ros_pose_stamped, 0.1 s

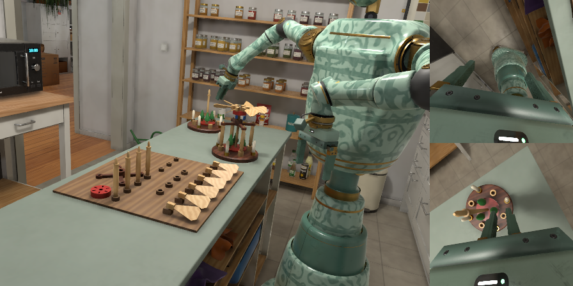R 170 -786 163, 19 -37 -91, -88 -47 0, 20. L 298 163 160, -1 0 -100, 0 -100 0, 110. Base. Camera 945 907 504, -40 -87 -30, -92 39 10
right_pose: {position: {x: 0.1703, y: -0.7860, z: 0.1633}, orientation: {x: 0.837, y: -0.505, z: 0.180, w: 0.110}}
right_gripper: {position: 0.0201}
left_pose: {position: {x: 0.2978, y: 0.1632, z: 0.1600}, orientation: {x: -1.000, y: 0.000, z: 0.004, w: 0.001}}
left_gripper: {position: 0.1100}
base: {forward: 0.0000, left: 0.0000, turn_left: 0.000}

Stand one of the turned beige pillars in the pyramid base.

right_pose: {position: {x: 0.1857, y: -0.7419, z: 0.1779}, orientation: {x: 0.865, y: -0.457, z: 0.184, w: 0.096}}
left_pose: {position: {x: 0.2981, y: 0.1632, z: 0.1597}, orientation: {x: -1.000, y: 0.000, z: 0.005, w: 0.001}}
base: {forward: 0.0001, left: 0.0000, turn_left: 0.000}
